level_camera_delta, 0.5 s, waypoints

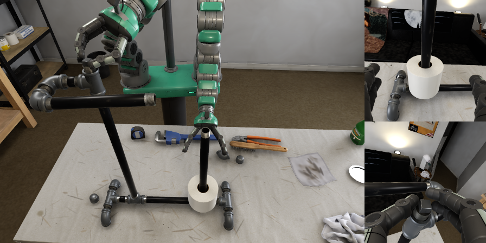R -217 253 469, -56 35 -75, -81 -39 43, 13, tips 0 -18 146, 12 9 144, -12 16 146. L 59 702 569, -9 38 -92, -100 0 10, 126, tips 0 75 146, 12 -74 147, -12 -74 147. Camera 925, -3 70 72, 100 4 0

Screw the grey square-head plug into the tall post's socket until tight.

R501500500500501501511t500496500i500511502m500505500 L500500500t500500500i500501500m500500500
